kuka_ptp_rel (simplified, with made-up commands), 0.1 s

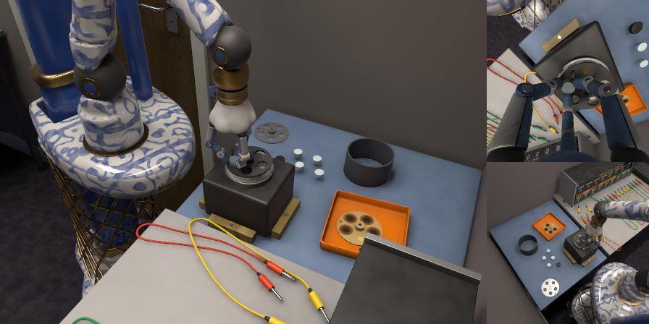R joints -39 6 -17 127 2 47 -26, 368 127 921, 0 0 -100, 69 72 0, 19, tips 0 -17 146, 16 9 146, -15 9 147. Torso joints 475. Base. Camera 921 -311 1516, -58 49 -65, 65 76 -1

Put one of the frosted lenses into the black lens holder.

GRIP(21.4)
SET_thumb({thumb_x 0.0, thumb_y -1.4, thumb_z 0.3})
SET_index({index_x 0.3, index_y 1.3, index_z 0.1})
SET_middle({middle_x -0.4, middle_y 1.2, middle_z 0.1})
